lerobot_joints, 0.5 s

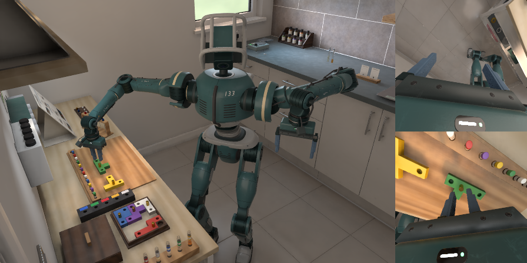R joints 91 94 -110 89 -90 71 -10, 332 -582 84, 1 0 -100, 10 -100 0, 26. L joints -1 116 17 113 120 -93 28, 345 380 355, 0 0 -100, 0 -100 0, 110. Torso joints 381. Base. Camera 1339 465 1013, -78 -36 -51, -40 92 -4
{"right_j1.pos": 90.5, "right_j2.pos": 93.6, "right_j3.pos": -109.6, "right_j4.pos": 88.9, "right_j5.pos": -89.6, "right_j6.pos": 70.7, "right_j7.pos": -10.3, "right_grip.pos": 23, "left_j1.pos": -1.2, "left_j2.pos": 116.2, "left_j3.pos": 16.9, "left_j4.pos": 112.8, "left_j5.pos": 120.1, "left_j6.pos": -92.9, "left_j7.pos": 27.8, "left_grip.pos": 100, "t1.pos": 381.1, "forward.pos": 0.0, "left.pos": 0.0, "turn_left.pos": 0.0}

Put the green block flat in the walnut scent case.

{"right_j1.pos": 89.5, "right_j2.pos": 93.0, "right_j3.pos": -110.3, "right_j4.pos": 88.3, "right_j5.pos": -89.4, "right_j6.pos": 68.9, "right_j7.pos": -10.3, "right_grip.pos": 23, "left_j1.pos": -1.2, "left_j2.pos": 116.2, "left_j3.pos": 16.9, "left_j4.pos": 112.8, "left_j5.pos": 120.1, "left_j6.pos": -92.9, "left_j7.pos": 27.8, "left_grip.pos": 100, "t1.pos": 381.1, "forward.pos": -0.1, "left.pos": -0.2, "turn_left.pos": 0.0}
